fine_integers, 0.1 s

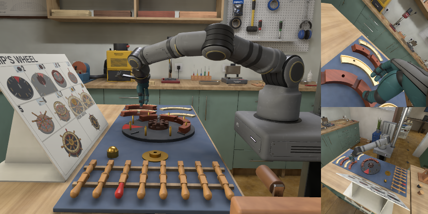R 539 -207 65, 0 0 -100, -17 -98 0, 35, tips 13 16 104, 18 63 106, 3 63 105. Base. Camera 450 808 268, 1 -98 -21, -100 -2 1
53911,-20655,6492,-31270,2729,55,3497,1256,1557,10425,1796,6317,10557,318,6310,10528,0,0,0

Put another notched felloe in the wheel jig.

54243,-21054,4895,-31331,2602,-56,3520,1269,1525,10427,1793,6323,10555,323,6262,10519,-1,-1,-2
